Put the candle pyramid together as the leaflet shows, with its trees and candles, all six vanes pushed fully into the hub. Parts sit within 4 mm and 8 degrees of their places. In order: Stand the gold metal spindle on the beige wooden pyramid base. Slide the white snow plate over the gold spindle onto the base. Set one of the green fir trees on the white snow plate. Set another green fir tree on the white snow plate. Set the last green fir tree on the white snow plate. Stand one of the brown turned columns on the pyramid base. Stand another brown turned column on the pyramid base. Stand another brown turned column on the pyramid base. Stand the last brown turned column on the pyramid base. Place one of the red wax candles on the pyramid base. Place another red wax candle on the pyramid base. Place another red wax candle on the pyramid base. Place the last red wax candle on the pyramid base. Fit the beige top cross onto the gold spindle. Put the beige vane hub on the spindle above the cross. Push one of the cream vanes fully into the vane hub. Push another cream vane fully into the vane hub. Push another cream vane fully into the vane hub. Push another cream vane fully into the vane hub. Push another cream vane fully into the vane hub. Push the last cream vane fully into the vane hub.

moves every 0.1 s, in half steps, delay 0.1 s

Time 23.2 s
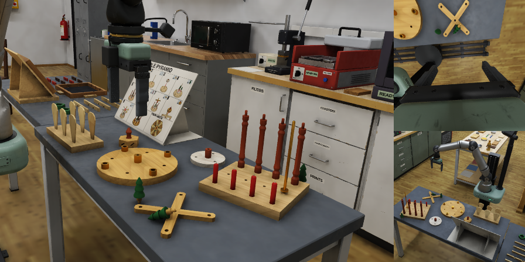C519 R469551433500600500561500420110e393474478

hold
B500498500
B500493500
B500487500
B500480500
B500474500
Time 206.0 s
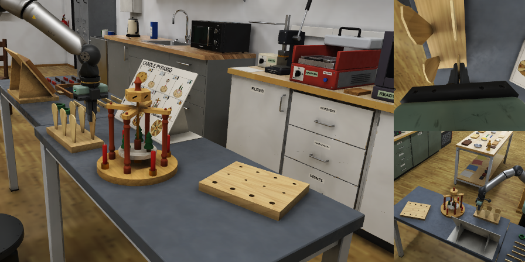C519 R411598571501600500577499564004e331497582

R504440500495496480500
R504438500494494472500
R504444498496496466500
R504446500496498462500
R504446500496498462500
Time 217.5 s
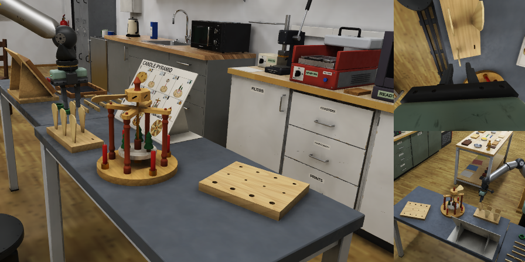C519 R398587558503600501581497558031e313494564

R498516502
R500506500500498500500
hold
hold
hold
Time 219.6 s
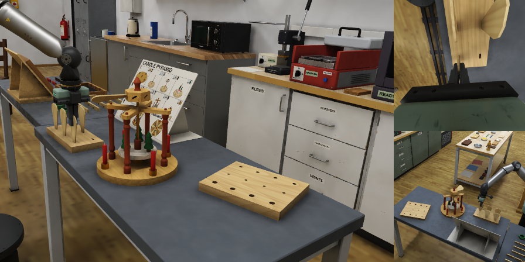C519 R397603560500600500577500564004e318500561

R500460500500500498500
R502444500499498488500e466470504
R504436500497496480500e452460505
R506438500496496472500
R508442504496496466500
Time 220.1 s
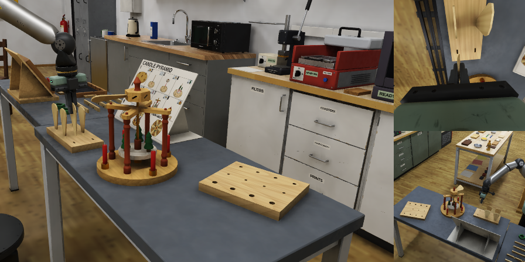C519 R398588560514599498575491566004e308491563

R508446504496498462500
R508446506498500460500
R508448508500502462500
R506448508500504462500
R509452510500506462500
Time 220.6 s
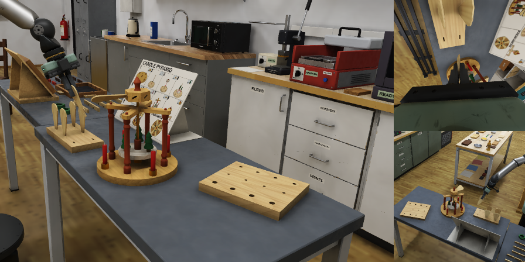C519 R400575561545589496568469566004e295481568

R511456511500508462500
R519466509502510464500
R526478507502512464500
R534492502502512466500
R538500496500514466500
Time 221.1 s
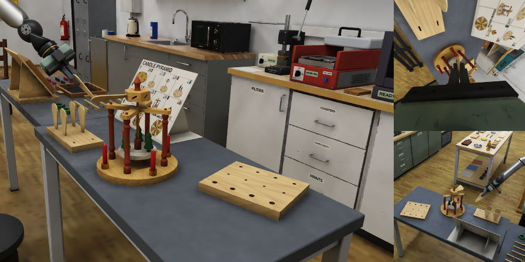C519 R407566563574566490558444559004e292473582

R537502486500516466500e559498555
R539498480500520466500e556510531
R539500472500522466500
R539504476498522468500
R537502474498522468500
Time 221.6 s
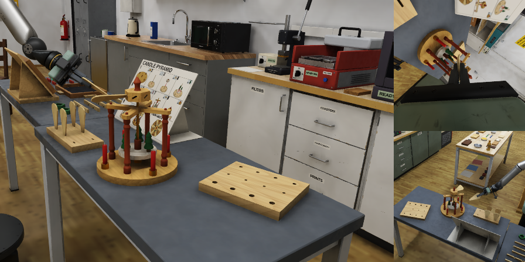C519 R417566558588540476547427549004e307475590

R537500474498522468500
R535500472498524470500
R533498474498526470500
R531496472496526472500
R531496472496526472500e552544493
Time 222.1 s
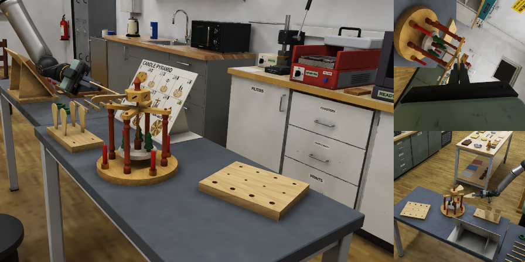C519 R426566550588514455535416542004e322485590

R532496470497526474500e550546491
R534496468495522478500e548546493
R533496474495514486500
R525500481500506494500
R514500491500502498500
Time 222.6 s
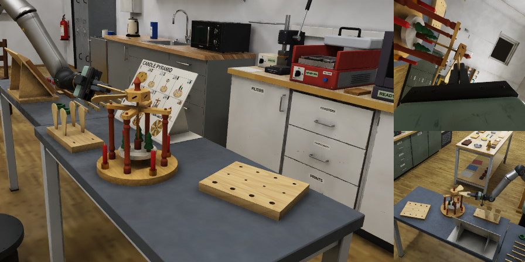C519 R435565543581499441527412539004e332495588

R504500496
hold
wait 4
R502498498
R504498496
R506498494
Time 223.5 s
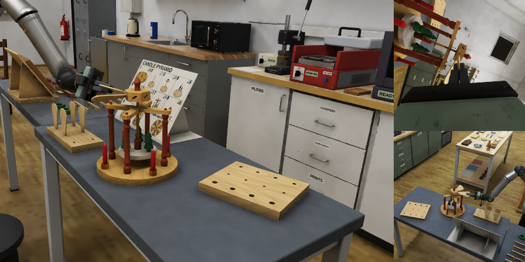C519 R436565542580498441527412539004e333495588

R506500494500498498500
R508500494
R510500493500500500500
R512500493
R514500491
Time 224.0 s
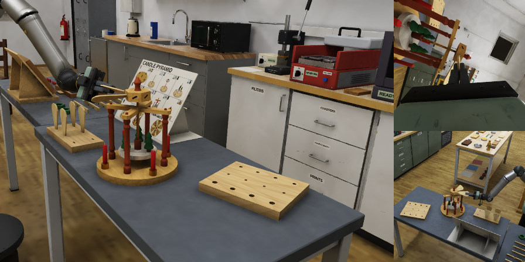C519 R438564540581498441526412539004e334497587

R513500489
R512500491
R506500496
hold
hold
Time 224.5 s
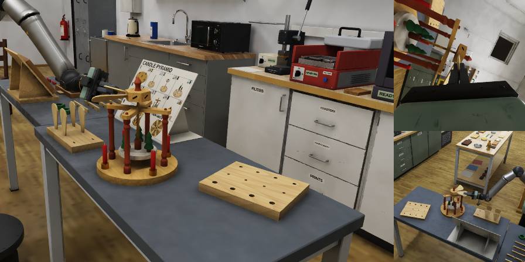C519 R441565538581498441526412539004e334498587

R498498496500494500500
R495498490500486500500
R491500482500478500500e476496463
R487500477500472500500
R486500473500466500500
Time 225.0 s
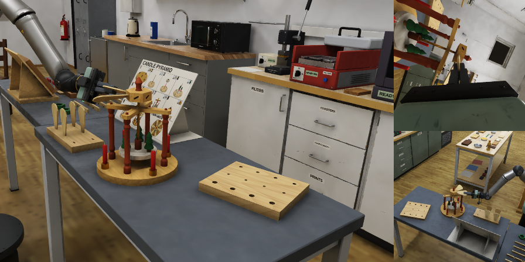C519 R439564536587498451522412542004e330497580

R488500473500462500500
R490500470500462498500
R492500468500462498500
R494500468500462500500
R496500468500464500500
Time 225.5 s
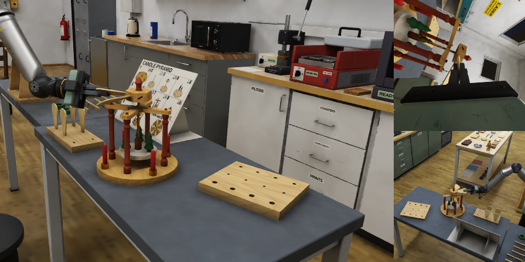C519 R437564528599498484506412547004e323501565

R498500468500464500500
R500500468500462500500
R502500468502462498500
R504500470502464498500
R506500472500468500500
